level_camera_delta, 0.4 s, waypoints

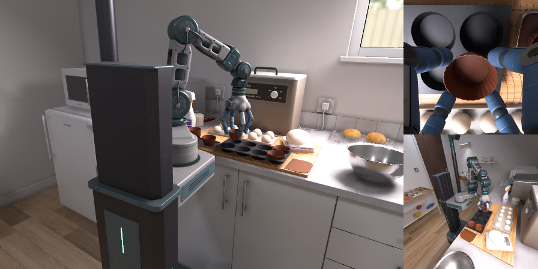R 162 327 1089, -1 100 0, -23 0 97, 65, tips 0 -42 157, 41 0 158, 0 42 158, -42 0 158. Base. Camera 1281, 1 31 95, 100 -2 0

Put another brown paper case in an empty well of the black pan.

R598501468500500499485t500502500i497500499m500497499r502500499 B500500500
